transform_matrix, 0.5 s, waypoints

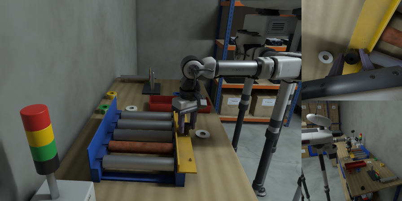R 605 368 92, -1 0 -100, 89 46 -1, 40. Base. Camera 773 1018 500, -5 -91 -42, -100 5 1
matrix: -0.456 0.890 -0.008 0.605 0.890 0.456 -0.001 0.368 0.003 -0.007 -1.000 0.092; gripper: 0.040
base: 0.000 0.000 0.000

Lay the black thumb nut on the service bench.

matrix: 0.596 0.803 -0.001 0.605 0.803 -0.596 0.001 0.368 0.000 -0.001 -1.000 0.092
